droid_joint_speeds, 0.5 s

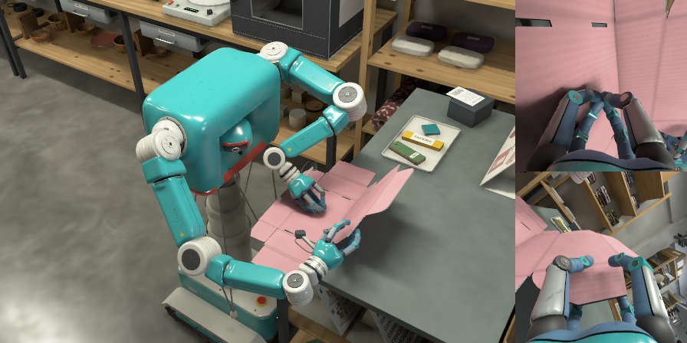R joints 41 27 -14 66 132 -70 -7, 567 -134 143, 11 98 19, 97 -15 21, 32, tips 0 -23 123, 23 0 123, 0 23 123, -23 0 123. L joints 91 13 -101 117 35 -102 -13, 398 8 16, 77 5 -63, 48 60 64, 0, tips 0 7 122, 9 0 121, 0 -4 119, -9 0 123. Torso joints 369. Base. Camera 1015 -1046 1206, -48 59 -65, 80 59 -6

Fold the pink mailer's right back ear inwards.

[0.01, 0.09, 0.07, -0.24, 0.06, -0.24, 0.01, 0.74, 0.000, 0.000, 0.000, 0.000, 0.000, 0.000, 0.000, 0.000, 0.000, 0.000, 0.000, 0.000, 0.00, 0.00, 0.00, 0.00, 0.00, 0.00, 0.00, 1.00, 0.000, 0.000, 0.000, 0.000, 0.000, 0.000, 0.000, 0.000, 0.000, 0.000, 0.000, 0.000, -0.002, 0.000, 0.000, 0.000]
